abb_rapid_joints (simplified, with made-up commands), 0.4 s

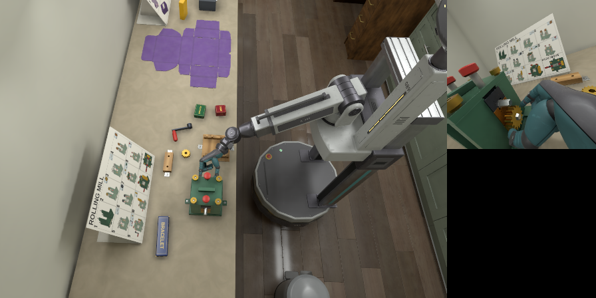R joints -12 71 51 81 -33 -20, 662 286 76, 5 90 -44, 100 -6 0, 27, tips 14 15 122, 15 80 123, 7 34 73, -8 29 68, -17 31 58. Torso joints 704. Base. Camera 688 820 1370, -7 -47 -88, -100 3 6
MoveAbsJ [-12.0,71.0,51.4,81.4,-32.7,-19.7], v10, fine, tool0;
g_MoveTo 26.5;
Set_thumb [14.0,15.0,121.9];
Set_index [14.5,79.6,123.0];
Set_middle [6.8,33.5,73.2];
Set_ring [-8.3,29.2,68.3];
Set_little [-17.0,31.0,58.2];
Set_torso [704.0];
Set_base [0.0,0.0,0.0];

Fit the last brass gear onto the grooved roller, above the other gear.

MoveAbsJ [-8.4,76.0,59.7,63.8,-41.5,-12.6], v200, fine, tool0;
g_MoveTo 33.6;
Set_thumb [14.6,11.1,121.9];
Set_index [14.7,83.9,123.0];
Set_middle [5.8,36.0,85.0];
Set_ring [-8.6,30.8,74.9];
Set_little [-17.4,31.8,67.8];
Set_base [0.0,-0.1,0.0];
